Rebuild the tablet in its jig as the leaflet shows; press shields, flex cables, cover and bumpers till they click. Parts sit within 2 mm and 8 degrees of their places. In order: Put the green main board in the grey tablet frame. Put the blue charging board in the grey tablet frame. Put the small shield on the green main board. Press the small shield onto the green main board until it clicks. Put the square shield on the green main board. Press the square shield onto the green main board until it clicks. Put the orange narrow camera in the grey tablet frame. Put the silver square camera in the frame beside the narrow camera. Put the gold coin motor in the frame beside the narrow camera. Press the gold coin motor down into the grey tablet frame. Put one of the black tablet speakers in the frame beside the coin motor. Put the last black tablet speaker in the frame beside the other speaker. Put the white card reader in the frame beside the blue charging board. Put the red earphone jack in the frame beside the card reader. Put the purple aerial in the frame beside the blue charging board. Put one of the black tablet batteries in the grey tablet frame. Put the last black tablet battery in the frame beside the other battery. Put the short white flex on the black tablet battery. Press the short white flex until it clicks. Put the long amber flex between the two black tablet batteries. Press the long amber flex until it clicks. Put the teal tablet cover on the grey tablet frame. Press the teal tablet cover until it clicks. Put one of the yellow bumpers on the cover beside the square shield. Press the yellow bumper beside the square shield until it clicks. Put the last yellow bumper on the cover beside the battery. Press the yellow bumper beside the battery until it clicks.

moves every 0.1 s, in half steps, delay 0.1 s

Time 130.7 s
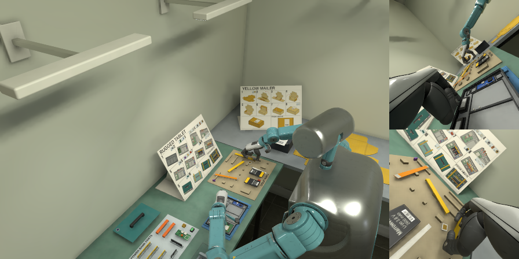C533 R580778598499600500410500545015t517526606i517569607m506543574e671710573 L533775512507585552489552416000t521456580i517452625m506457574e523736396

L499490504473500504500e496496526
L499484508461500504500
L496478510461500506500
L497474508475500504500
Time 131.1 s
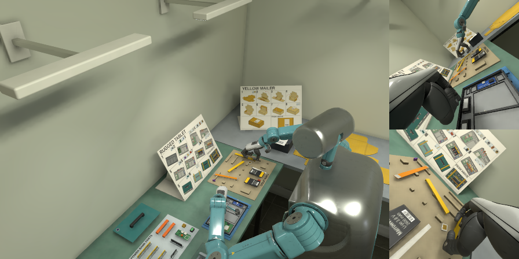C533 R580778598499600500410499545015t517526606i517569607m506543574e671710573 L532772513504595530487531406000t521456580i517452625m506457574e520733404

L497480504488500502500
hold
hold
hold
